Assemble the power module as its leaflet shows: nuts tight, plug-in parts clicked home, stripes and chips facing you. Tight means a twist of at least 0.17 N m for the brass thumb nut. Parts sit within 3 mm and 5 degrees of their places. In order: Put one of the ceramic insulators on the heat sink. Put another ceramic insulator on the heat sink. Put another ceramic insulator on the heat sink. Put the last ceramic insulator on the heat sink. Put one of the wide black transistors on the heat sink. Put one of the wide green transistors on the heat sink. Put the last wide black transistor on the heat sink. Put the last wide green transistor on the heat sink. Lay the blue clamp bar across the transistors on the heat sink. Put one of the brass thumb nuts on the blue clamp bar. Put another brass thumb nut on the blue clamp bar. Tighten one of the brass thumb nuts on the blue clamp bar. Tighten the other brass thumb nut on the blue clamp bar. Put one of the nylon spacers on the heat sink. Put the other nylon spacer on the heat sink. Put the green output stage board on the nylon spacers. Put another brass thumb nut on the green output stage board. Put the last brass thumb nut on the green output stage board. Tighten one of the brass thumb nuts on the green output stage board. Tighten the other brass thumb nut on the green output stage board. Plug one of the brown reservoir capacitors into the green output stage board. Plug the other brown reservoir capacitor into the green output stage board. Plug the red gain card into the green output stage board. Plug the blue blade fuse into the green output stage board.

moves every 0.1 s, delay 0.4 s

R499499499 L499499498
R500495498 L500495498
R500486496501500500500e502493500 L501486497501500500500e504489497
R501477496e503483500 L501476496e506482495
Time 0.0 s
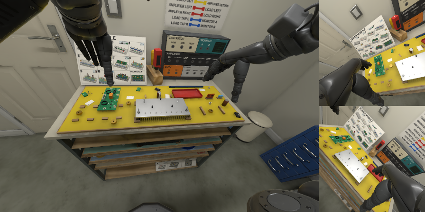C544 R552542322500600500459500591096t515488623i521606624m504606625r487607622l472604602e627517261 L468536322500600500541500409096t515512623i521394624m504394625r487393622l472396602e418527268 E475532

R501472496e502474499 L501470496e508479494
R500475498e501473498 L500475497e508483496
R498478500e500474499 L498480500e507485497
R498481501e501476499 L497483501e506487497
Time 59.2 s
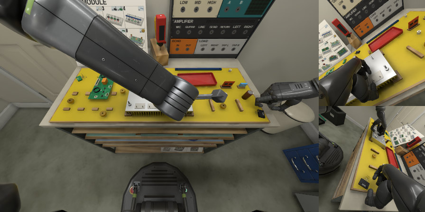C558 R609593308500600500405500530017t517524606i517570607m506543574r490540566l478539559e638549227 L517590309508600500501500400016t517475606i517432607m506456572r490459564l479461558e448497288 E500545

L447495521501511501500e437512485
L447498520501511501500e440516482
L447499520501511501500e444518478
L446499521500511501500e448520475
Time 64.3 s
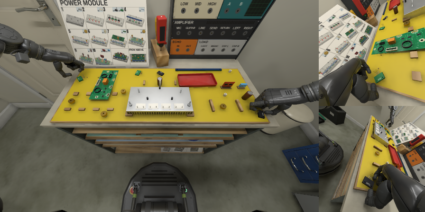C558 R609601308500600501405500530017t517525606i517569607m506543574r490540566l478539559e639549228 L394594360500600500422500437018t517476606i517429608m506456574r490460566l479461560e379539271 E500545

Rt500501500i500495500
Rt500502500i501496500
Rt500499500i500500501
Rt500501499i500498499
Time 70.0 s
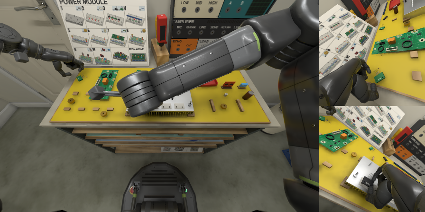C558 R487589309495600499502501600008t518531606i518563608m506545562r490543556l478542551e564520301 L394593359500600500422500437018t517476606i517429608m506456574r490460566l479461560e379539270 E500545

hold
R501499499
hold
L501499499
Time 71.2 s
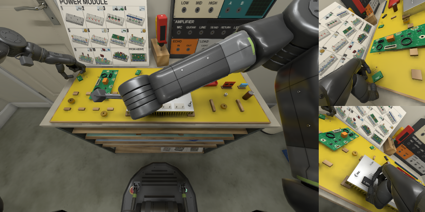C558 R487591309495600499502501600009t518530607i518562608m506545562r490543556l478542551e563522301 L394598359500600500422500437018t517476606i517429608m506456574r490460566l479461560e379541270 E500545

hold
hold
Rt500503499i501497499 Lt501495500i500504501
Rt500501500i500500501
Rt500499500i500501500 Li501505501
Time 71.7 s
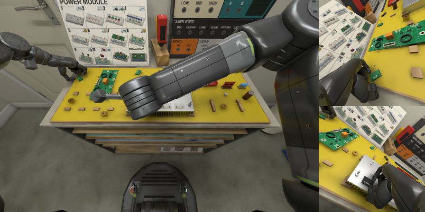C558 R487591309495600499502501600009t518530607i518562608m506545562r490543556l478542551e563522302 L394600359500600500422500437018t517476606i517430607m506456574r490460566l479461560e379542271 E500545

Rt500498500i500502500 Li500505500
Rt499497500i499503500 Lt500499500i501505500
Rt500496500i499504500 Lt500499500i500505500
Rt499496500i498507500m500499504r500498504l501498502 Lt500498500i501505500
Ri499508500m500498507l501498503 Lt500497500i500501500
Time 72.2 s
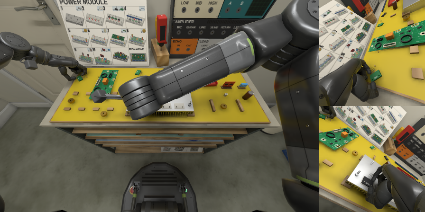C558 R487591309495600499502501600009t518530607i518563608m506545562r490543556l478542551e563522302 L394600360501600500422500437013t517472606i517433608m506456574r490460566l479461560e379542271 E500545

Ri498508500m500499508r500498507l501498506 Lt500500499i500501499
Ri498506500m500499507 Lt500498498i500504498m500500498r500500498l500500498
Rm500500505l500499503 Lt500496497i501506497m500500497r500500497l501500497
Rr500500502l500500502 Li501506498m500500497
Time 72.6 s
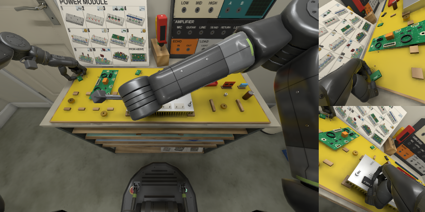C558 R487592309495600499502501600014t517526607i518565607m506545563r490543556l478541551e563522302 L394600360501600500423500437009t517471607i518437608m506456574r490460566l479461560e379542271 E500545

Ri499502501r500500502l500500502 Lt501495498i501507498m500500497r500500497l501499497
R502498500i499501501m500500501r500500502 Lm500500497r500500497
Lm500500497l500500498
R502498500i499500501r500500501 Lm500500497r500500497l500500498
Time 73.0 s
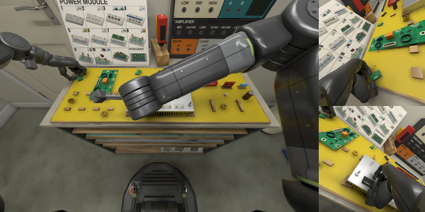C558 R487592309495600499502501600018t517524607i517572607m506543573r490541563l479539557e563522302 L394600360500600500422500437008t517470606i518437607m506456573r490460564l479461558e379542271 E500545

R502495500
R502490500i499499500 Lt500495498m500500497r500499497l500499498
R504485506500503501500i500499500
R506481516500506501500i500498500 Lm500500497r500499498l500499498
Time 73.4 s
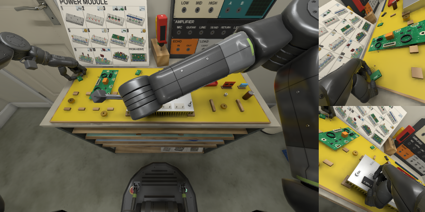C558 R487591309495600499502501600018t517524607i517572608m506543574r490541565l479539559e563522302 L394600360500600500422500437008t518469606i518437607m506456569r490460561l479460555e379542271 E500545

R511483528500510499500e507493497
R515488539500514499500e505494497
R517493547500516499500i500500499 L501498498m500499499r499499499l500499499
R518497548500516499500i500500499 L501494498
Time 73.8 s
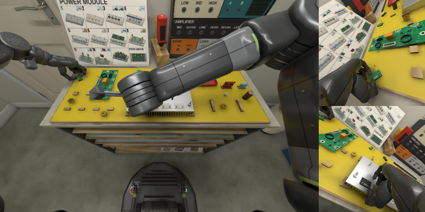C558 R487588310495600499503501600018t517524607i517571608m506543574r490541566l479539559e565521301 L394600360500600500422500437008t518469606i518437608m506456565r490459558l479460553e379542271 E500545

R518499548500517498500 L501487499
R518499547500517498500 L502480499
R517500547500517499500e489508503 L508472496500498500500e498488494
R518501547501516499500e486507504 L518463490500495500500e495480487
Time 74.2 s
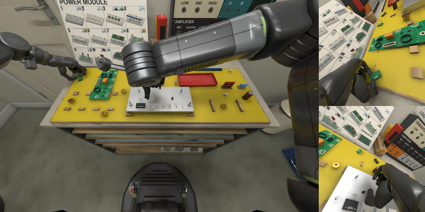C558 R492583326496600500522501598017t517524607i517570608m506543574r490541566l479539559e567519300 L394600359500600500422500437008t518469606i518437608m506456563r490458557l478459551e379542271 E500545

R517506545501516499500e483510504 L530462484500492500500
R516513541501515499500 L541474477500490500500
R511520530501510499500 L548487474500488500500
R506521516501505499500 L550494473500487500500
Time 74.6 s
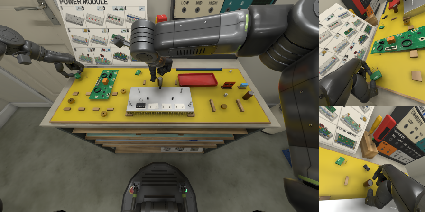C558 R500583346498600499545502589017t517525607i517570607m506543574r490541566l479539559e565522301 L395594359500600500423500436008t518470606i518437608m506455563r490458556l478458551e379539269 E500545

R502516505 L552496473500487499500
R500507499 L553497472500487499500
R500501498 L553497472499487499500
L552497473499486500500
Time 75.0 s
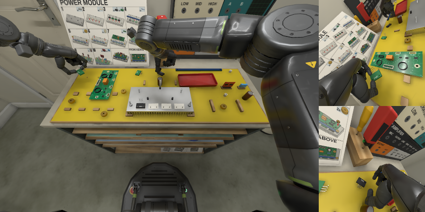C558 R506588362499600499561501579017t517525607i517570607m506543574r490541566l479539559e559528304 L408583352500600500431500428008t518470606i518437608m506455563r490458556l478458551e374533259 E500545

L552497473499486500500
L551497473500487499500
L551497473500487499500
L552497472500486500500
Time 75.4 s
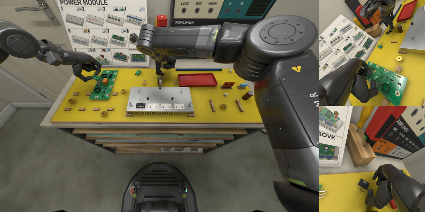C558 R506593365500600500563500577017t517525607i517570607m506543574r490541566l479539559e558531304 L432582340500600500448500415008t518470606i518437608m506455563r490458556l478458551e373529256 E500545

L552498472500486500500
L552498473500486499500e543472534
L552499473499486499500e551470534
L551500473499486500500
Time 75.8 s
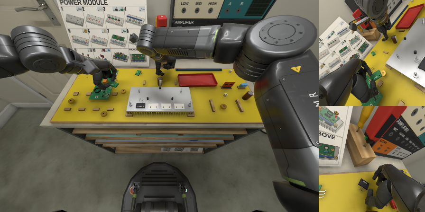C558 R506593365500600500563500577017t517525607i517570607m506543574r490541566l479539559e557531304 L450581330500600500463500407008t518470606i518437608m506455563r490458556l478458551e379522262 E500545

L547505475500488500500
L539513479500490500500
L527517485500493499500
L513516493e522503512
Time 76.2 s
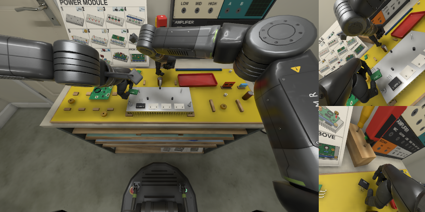C558 R506593365500600500563500577017t517525607i517570607m506543574r490541566l479539559e557531304 L474581318500600500485500401008t518470606i518437608m506455563r490458556l478458551e396510276 E500545

L502510498
L499504499
hold
hold
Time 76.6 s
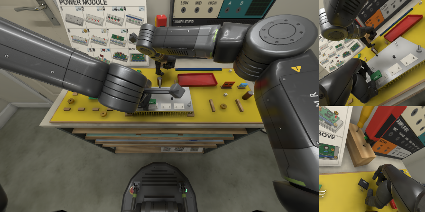C558 R506593365500600500563500577017t517525607i517570607m506543574r490541566l479539559e557531304 L490585309500600500499500400008t518470606i518437608m506455563r490458556l478458551e417506288 E500545

L500500500499501498500
L500500501499501497500
L500501501499501498500
L500502500
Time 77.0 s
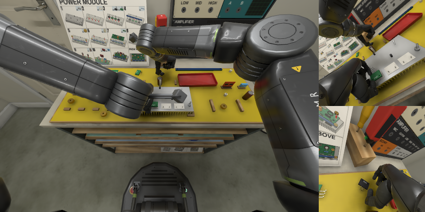C558 R506593365500600500563500577017t517525607i517570607m506543574r490541566l479539559e557531304 L491588308501600500500500400008t518470606i518437608m506455563r490458556l478458551e420506289 E500545

L501502499
L501501499
L501501499
L500502499
